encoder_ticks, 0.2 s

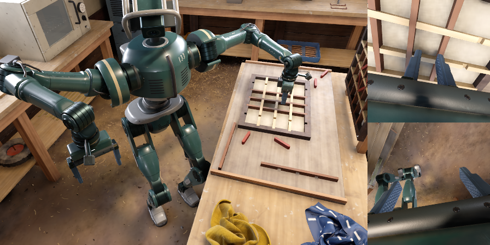R joints -8 118 17 110 -62 87 -155, 370 -387 1071, 0 0 -100, 0 -100 0, 110. L joints 109 107 -115 110 -97 86 44, 283 529 877, 0 0 -100, 65 -76 0, 28. Torso joints 364. Base. Camera 967 -420 1715, -65 36 -67, 52 85 -5
1952,3393,2236,3298,1348,3035,288,110,3293,3267,744,3298,940,3028,2553,28,364,0,0,2048

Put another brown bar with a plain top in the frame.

1952,3393,2236,3298,1348,3035,288,110,3287,3171,737,3298,968,3011,2642,28,364,0,0,2048
